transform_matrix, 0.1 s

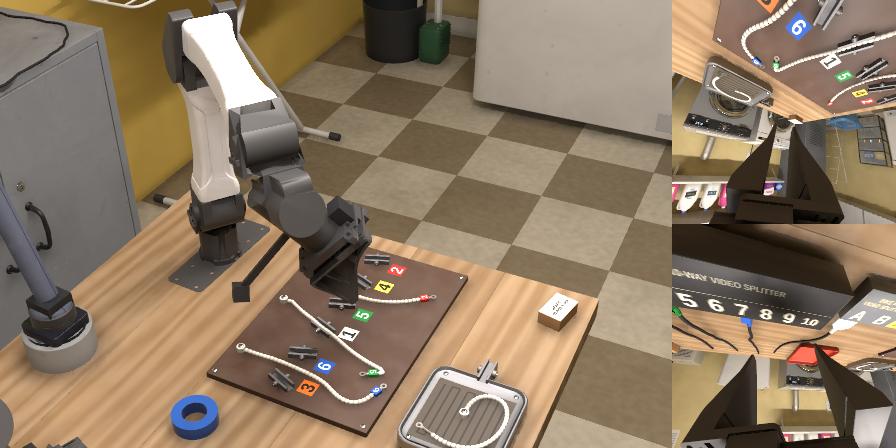R 315 -314 110, 57 13 -81, -43 89 -16, 75. L 385 177 138, 57 38 -73, -56 83 0, 20. Camera 870 -605 899, -44 69 -58, 85 52 -3
right matrix: -0.697 -0.430 0.574 0.315 -0.439 0.889 0.133 -0.314 -0.568 -0.159 -0.808 0.110; gripper: 0.075
left matrix: -0.601 -0.561 0.569 0.385 -0.408 0.828 0.385 0.177 -0.687 -0.001 -0.727 0.138; gripper: 0.020

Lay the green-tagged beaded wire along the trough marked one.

done
